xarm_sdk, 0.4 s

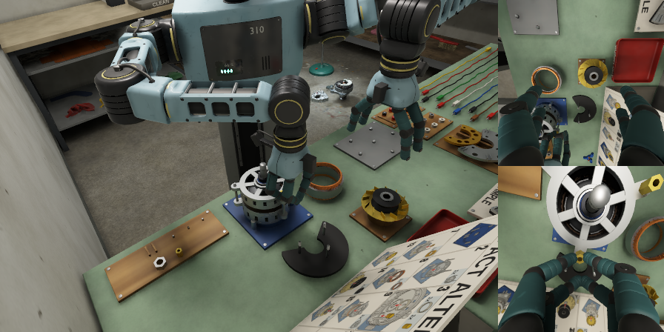R 457 47 123, 0 0 -100, -67 74 0, 6, tips 18 -12 129, 19 10 130, -19 5 127, -19 -4 127. L 423 241 221, 0 0 -100, 87 49 0, 110, tips 19 63 131, 19 -63 131, -19 -63 131, -19 63 132. Base. Camera 917 -51 611, -76 3 -65, 11 99 -9
right.set_servo_cartesian([456.7, 46.6, 123.2, -180.0, 0.0, -137.8])
right.set_gripper_position(43)
right.move_thumb(18.1, -12.2, 128.7)
right.move_index(18.6, 9.7, 129.6)
right.move_middle(-18.6, 4.5, 127.0)
right.move_ring(-18.6, -4.3, 127.4)
left.set_servo_cartesian([422.9, 241.2, 220.5, 179.9, 0.0, 119.5])
left.set_gripper_position(836)
left.move_thumb(19.1, 63.2, 131.4)
left.move_index(18.6, -62.8, 131.3)
left.move_middle(-18.6, -62.7, 131.4)
left.move_ring(-18.6, 62.5, 131.6)
base.move(0.0, 0.0, 0.0)

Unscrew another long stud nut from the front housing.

right.set_servo_cartesian([439.3, 52.9, 124.7, -180.1, 0.0, -77.5])
right.set_gripper_position(0)
right.move_thumb(18.3, 20.8, 105.4)
right.move_index(18.6, -34.9, 84.4)
right.move_middle(-18.6, -34.2, 87.6)
right.move_ring(-18.6, 35.5, 87.4)
left.set_servo_cartesian([423.0, 241.0, 220.5, 180.0, 0.0, 119.5])
left.set_gripper_position(835)
left.move_thumb(19.0, 63.8, 131.3)
left.move_index(18.6, -63.6, 131.3)
left.move_middle(-18.6, -63.5, 131.4)
left.move_ring(-18.6, 63.2, 131.7)
base.move(0.1, -0.1, 0.0)
